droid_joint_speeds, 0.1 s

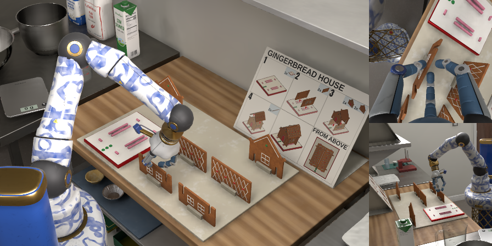R joints 7 38 -77 124 57 83 -71, 272 -252 91, 32 34 -88, 72 -70 0, 23, tips 0 -19 147, 17 10 147, -17 10 147. Torso joints 521. Base. Camera -1065 -438 1256, 79 6 -61, 6 -100 -2

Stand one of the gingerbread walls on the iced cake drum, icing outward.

[0.11, 0.08, 0.16, 0.09, 0.11, -0.11, -0.14, 0.91, 0.000, 0.018, 0.000, -0.013, -0.008, 0.000, 0.013, -0.007, 0.000, -0.001, 0.000, 0.000, 0.00]
